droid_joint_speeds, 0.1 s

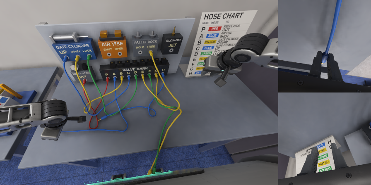R joints 95 80 -104 120 59 -68 67, 449 -379 178, 47 -17 -87, 34 94 0, 30. L joints 67 62 -105 124 47 -95 156, 310 337 38, 4 49 -87, -100 9 0, 13. Torso joints 467. Base. Head -7 52. Camera 115 -9 513, 61 -8 -79, -12 -99 0

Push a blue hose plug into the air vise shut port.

[0.00, 0.00, 0.00, 0.00, 0.00, 0.00, 0.00, 0.72, 0.19, 0.19, 0.17, 0.46, 0.18, -0.13, -0.20, 1.00, 0.000, 0.000, 0.000, 0.00, 0.00, 0.00]
